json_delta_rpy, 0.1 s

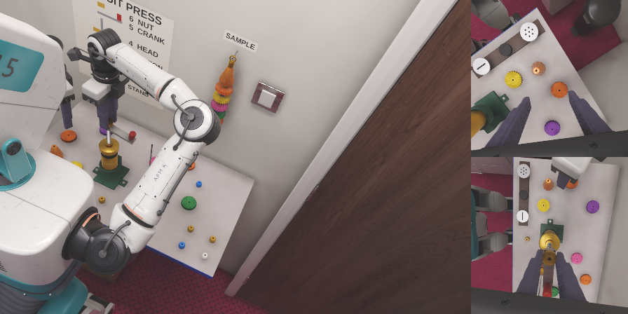R 397 -13 283, 0 0 -100, 99 -10 0, 25. L 441 185 148, 0 0 -100, 45 90 0, 72. Base. Camera -226 -420 1091, 65 3 -76, 33 -91 24

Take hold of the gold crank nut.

{"right": {"rotation": {"roll": 0.0, "pitch": 0.0, "yaw": -11.5}, "grip": 0.13}}
